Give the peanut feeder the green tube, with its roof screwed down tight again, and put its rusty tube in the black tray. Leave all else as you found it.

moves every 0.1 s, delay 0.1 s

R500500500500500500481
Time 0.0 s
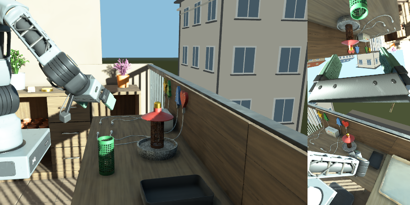C512 R456547457533563570408504540094e378470459

R505499506498497501500
R512499515495491502500
R519499524492485503500
R524498531489481504500
R528498535486480504500
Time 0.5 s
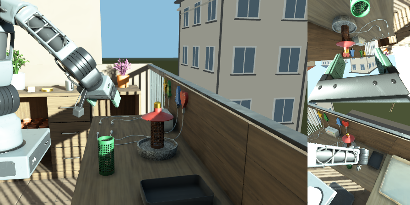C512 R462547465520570569403503524075e382471459

R530498536485480504500
R530499535485481503500
R531499535484482501500
R532500535483483499500
R532500535483484498500
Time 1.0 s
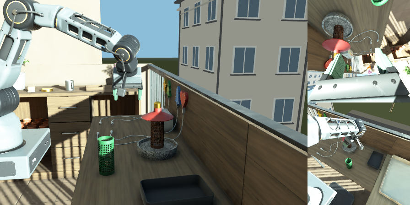C512 R479546485494588547401500487075e398476464

R532501534483485497500
R533502534483486496500
R533504534483488494500
R532506532484489493500
R527509527487491493500
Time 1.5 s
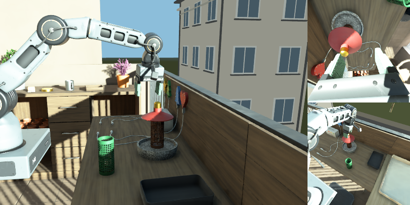C512 R496548504492599514407498462075e416489477

R521513520490493493500
R512510510494496495500
R505504503497498497500
hold
hold
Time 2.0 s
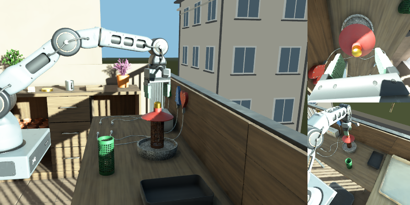C512 R504552511500600499411500454075e423498485

R500501501501501500469
R501507504501502500500
R502514507500503500500
R502519507500504501500
R501521505500504500500
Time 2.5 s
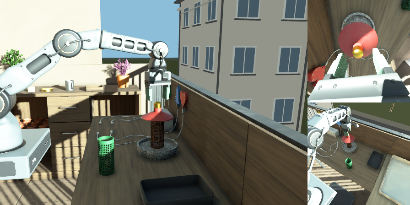C512 R504556513500600500410500457061e423499486

R500519502
R500513500500502500500
R500507500
hold
R500500500
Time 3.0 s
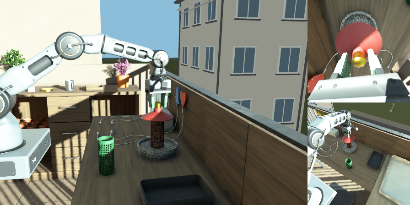C512 R504563514500600500408500461044e425501487

hold
R500500499500500500460
R500500500500500500460
R500499500500500500460
hold
R500500500500500500460
hold
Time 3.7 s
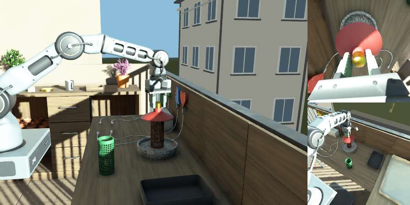C512 R504563514500600500408500461031e425501487

hold
R500501500
R500502500500496500500
R500502500500478500500
R500502500500457500500
R500502500500447500500
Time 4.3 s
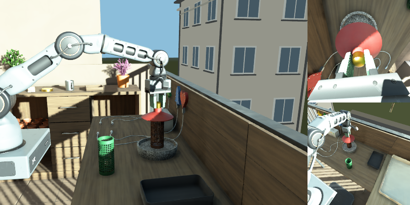C512 R504563514500600500414500450029e425501487

R500502500501446500500
R500502500501446500500
R500502500500447500500
R500502500500447500500
R500502500501447500500
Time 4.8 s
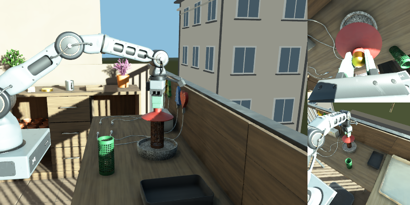C512 R504563514500600500495500400029e425501487

R500502500501447500500
R500502500501447500500
R500502500501447500500
R500502500500447500500
R500502500500447500500
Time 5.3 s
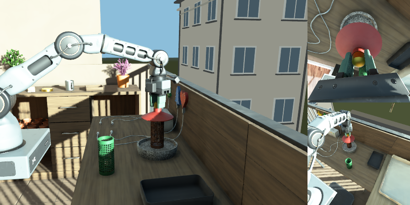C512 R504563514500600500580500441029e424501487

R500502500500446500500
R500502500500446500500
R500502500500447500500
R500502500500447500500
R500502500500447500500
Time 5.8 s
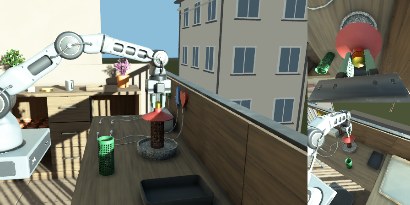C512 R504563514500600500594500535029e424501487

R500502500500447500500
R500502500500447500500
R500502500501447500500
R500502500501450500500
R500502500500468500500
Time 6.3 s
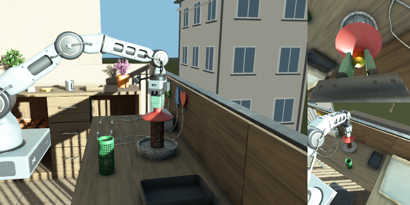C512 R504563514500600500522500597029e424501487

hold
hold
hold
R500502500500500500512
hold
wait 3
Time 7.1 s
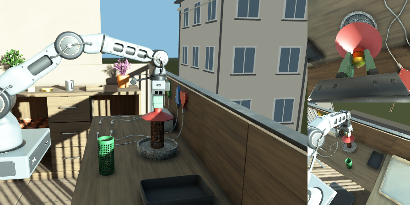C512 R504563514500600500494500600029e424501487

hold
R500499500500504500500
R500498500500511500500
R500498500500525500500
R499499500500540500500
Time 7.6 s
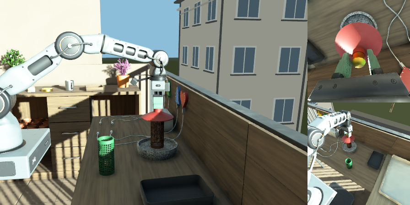C512 R504563514500600500502500600041e424501487

R500500500500550500500
R500500500500553500500
R500500500500554500500
R500500500500553500500
R500500500500553500500
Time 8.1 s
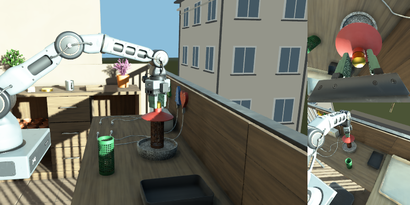C512 R504563514500600500579500562041e424501487

R500500500500553501500
R500500500500554501500
R500500500500554500500
R500500500500554500500
R500500500500554500500
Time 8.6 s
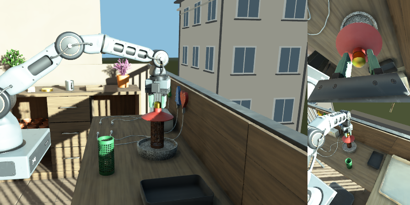C512 R504563514500600500594500467041e424501487

R500500500500553500500
R500500500500553500500
R500500500500553500500
R500500500500553501500
R500500500500553501500
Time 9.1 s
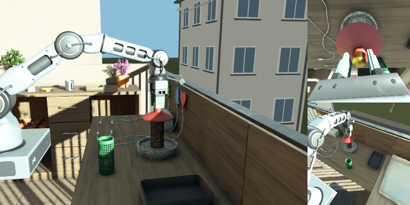C512 R504563514500600500522500403041e424501487

R500500499500554500500
R500500499500554500500
R500499500500553500500
R500500500500553500500
R500500500500553500500
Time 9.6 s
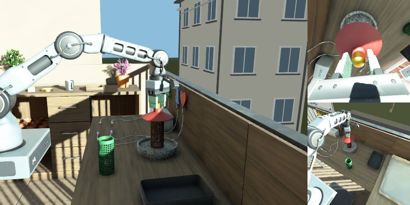C512 R504563514500600500430500429041e424501486

R500500500500553500500
R500500500500553501500
R500500500500553501500
R500500500500553500500
R500500500500553500500
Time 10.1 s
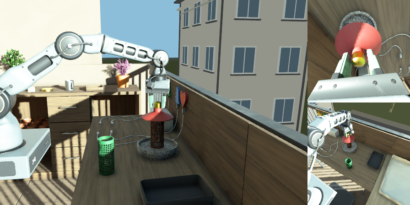C512 R504563514500600501402499521041e425501486

R500500500500553500500
R500500500499542500500
R500499500499521500500
R500500500500505500500
hold
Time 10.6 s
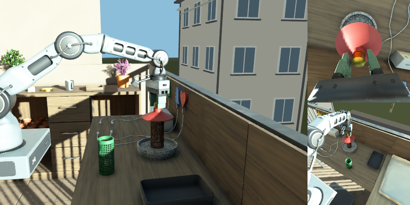C512 R504563514500600500445500584041e424501487

hold
R500499500500500500460
hold
hold
hold
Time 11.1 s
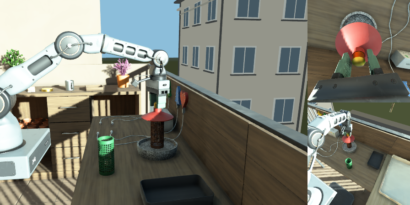C512 R504563514500600500445500584038e424501487

hold
hold
R500500500500488500500
R500500500500466500500
R500500500500450500500
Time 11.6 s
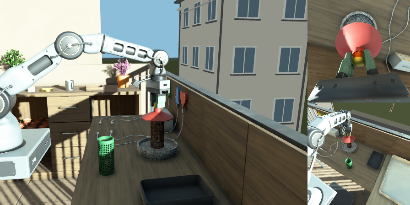C512 R504563514500600500434500575029e424501487

R500500500500445500500
R500500500500446500500
R500500500500446500500
R500500500501445500500
R500500500501445500500
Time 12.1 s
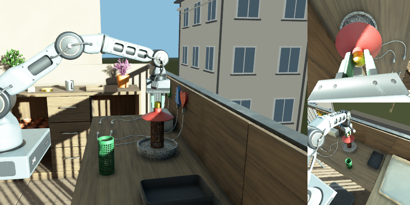C512 R504563514500600500401500484029e424501487

R500501500500445500500
R500501500500445500500
R500501500501445500500
R500501500501445500500
R500501500501445500500
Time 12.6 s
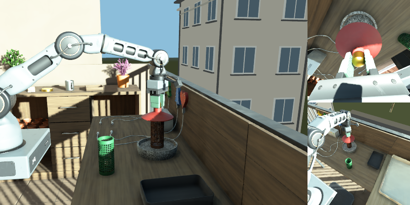C512 R504563514500600500463500407029e425501487

R500501500501446500500
R500501500501446500500
R500501500501445500500
R500501500501445500500
R500501500501445500500
